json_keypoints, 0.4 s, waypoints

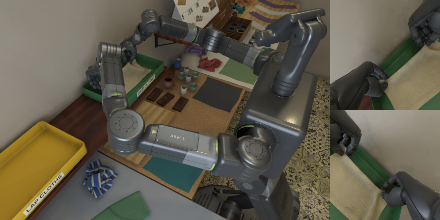R 624 -91 406, -3 2 -100, 98 19 -2, 0, tips 14 46 122, 23 55 126, 5 56 127, -12 48 122, -28 50 110. L 623 90 405, -3 -2 -100, -98 19 2, 0, tips 12 -47 121, 23 -53 125, 5 -57 126, -13 -50 122, -28 -52 109. Base. Camera 28 638 1047, 34 -60 -72, -87 -49 0
{"right": {"points": [627.0, -93.8, 525.4, 614.0, -92.9, 405.7, 633.6, -89.0, 405.3], "thumb": [14.2, 46.3, 121.8], "index": [23.5, 55.3, 126.0], "middle": [4.6, 56.4, 126.8], "ring": [-12.3, 48.2, 122.0], "little": [-27.7, 50.1, 109.6]}, "left": {"points": [626.3, 92.4, 524.5, 613.4, 92.1, 404.7, 633.0, 88.3, 404.3], "thumb": [12.4, -47.4, 121.1], "index": [23.0, -53.1, 124.8], "middle": [4.6, -57.4, 125.8], "ring": [-12.6, -49.7, 122.0], "little": [-27.6, -51.6, 109.4]}, "base": [0.0, 0.0, 0.000]}

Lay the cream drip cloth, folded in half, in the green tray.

{"right": {"points": [637.6, -94.0, 508.3, 624.5, -93.2, 388.6, 644.1, -89.4, 388.1], "thumb": [19.5, 71.9, 106.4], "index": [19.4, 35.6, 117.2], "middle": [4.6, 44.0, 120.5], "ring": [-12.2, 48.6, 121.8], "little": [-27.6, 50.1, 109.7]}, "left": {"points": [636.6, 92.8, 507.8, 623.7, 92.5, 388.0, 643.4, 88.8, 387.6], "thumb": [19.7, -71.9, 107.2], "index": [19.6, -36.1, 116.8], "middle": [4.3, -46.7, 120.3], "ring": [-12.6, -49.6, 122.0]}, "base": [-0.3, -0.7, 0.000]}
